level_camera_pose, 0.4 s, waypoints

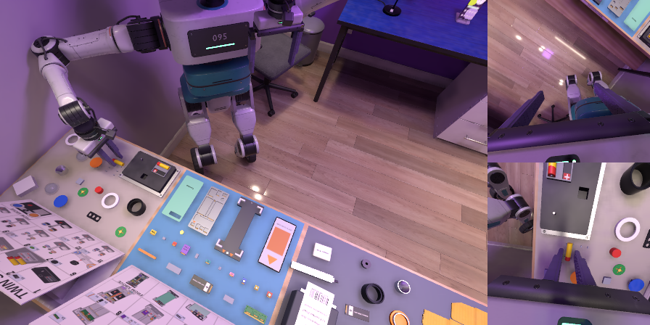R -475 795 462, 0 100 0, -43 0 -90, 27. L 101 527 676, 0 100 0, -96 0 -29, 128. Base. Camera 826, 1 87 49, 100 -2 0
R381699366500600500457500410027 L525632419500600500404500471128 B500500500

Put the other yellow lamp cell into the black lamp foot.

R381702366500600500457500410027
